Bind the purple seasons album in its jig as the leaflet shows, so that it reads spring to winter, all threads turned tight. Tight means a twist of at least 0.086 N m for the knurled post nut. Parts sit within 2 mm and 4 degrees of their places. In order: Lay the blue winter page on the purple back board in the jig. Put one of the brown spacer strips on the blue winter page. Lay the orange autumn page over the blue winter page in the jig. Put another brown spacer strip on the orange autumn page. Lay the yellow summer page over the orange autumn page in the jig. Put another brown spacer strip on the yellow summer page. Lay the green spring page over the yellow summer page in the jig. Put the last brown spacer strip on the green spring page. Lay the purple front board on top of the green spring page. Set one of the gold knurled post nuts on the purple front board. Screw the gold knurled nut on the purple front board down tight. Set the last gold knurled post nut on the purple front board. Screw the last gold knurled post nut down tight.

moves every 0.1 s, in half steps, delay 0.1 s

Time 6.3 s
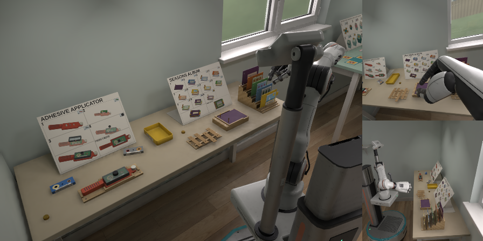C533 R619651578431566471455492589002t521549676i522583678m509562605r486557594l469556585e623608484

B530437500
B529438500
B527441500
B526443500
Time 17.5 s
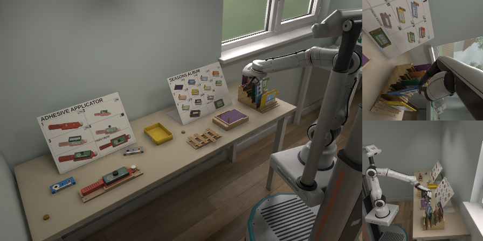C533 R607683632550576542454481587000t518558675i525574678m509564589r486561579l468559571e662602508

R502496500505510505500t508530487i504469485
R501498502505512505500t508532485i504468483
R501498502505512505500t509534484i505466482
R502498500505512505500t510535483i506465481
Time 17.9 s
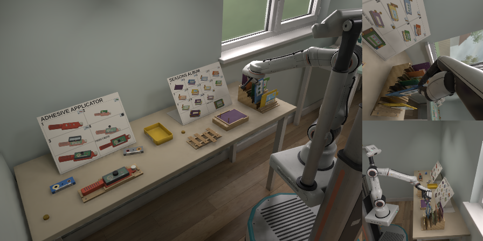C533 R607683632550576541463476590000t518558675i525574677m509564589r486561579l469560572e661602510

R502498499505512505500
R502498500505510505500
R502498500505510505500
R502498500503510505500
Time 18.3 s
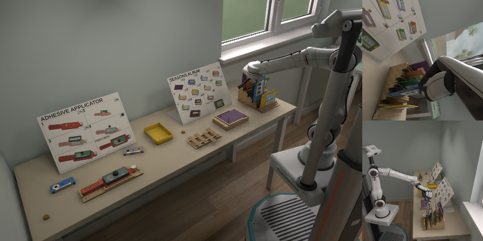C533 R607682632550577540472471591000t517558675i524574677m509564589r486561579l469560572e659602511

R500498500503508503500
R500498500503506503500
hold
R502498500500502500500
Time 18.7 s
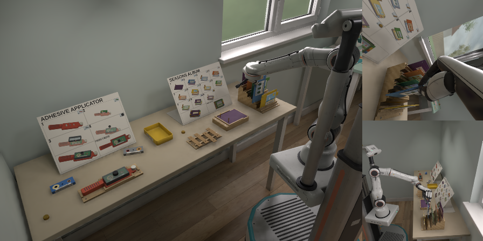C533 R607682632550577539476469592000t517558675i524574677m509564589r486561579l469560572e658602512

hold
hold
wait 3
R504500501
hold
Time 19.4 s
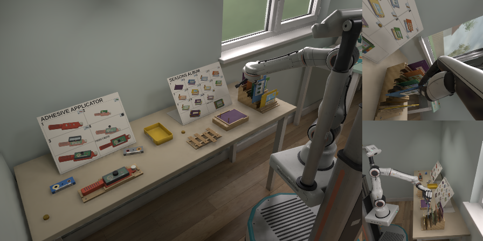C533 R607682633550577539477469592000t517558675i524574677m509564589r486561579l469560572e658602512

hold
hold
Rt512536483i507466482
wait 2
R504498501
R507494504501500502500
R509492504501502504500
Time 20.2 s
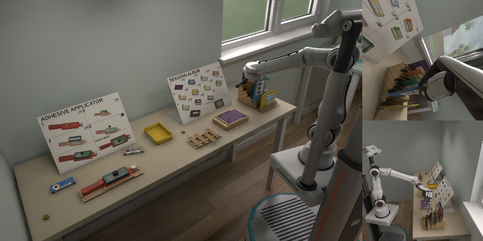C533 R608682633550577539477469592000t517558675i524574677m509564589r486561579l469560572e658602512

R509490504501502504500
R509490504503500505500
R506496501
R500504498502500500500
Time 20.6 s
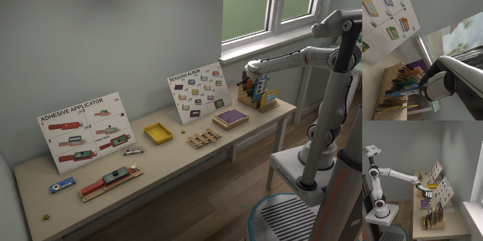C533 R609681634548579540478467592000t517558675i524574677m509564589r486561579l469560572e660602511

R497508497503500497500
R497510497
R499510496503500497500
R499510496
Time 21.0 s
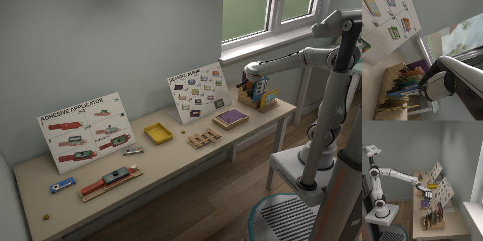C533 R608683633549577541478465591000t517558675i524574677m509564589r486561579l469560572e658602512

R497510495501500496500
R497512497501502496500
R499512498503502497500
R504498499500500500500t513536483
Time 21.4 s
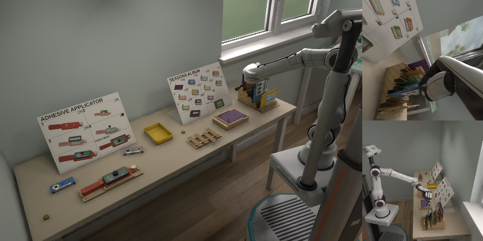C533 R607684633552574542477464591000t517559675i524574677m509564589r486561579l469560572e656602514

R506498501
hold
hold
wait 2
R502496499500500502500
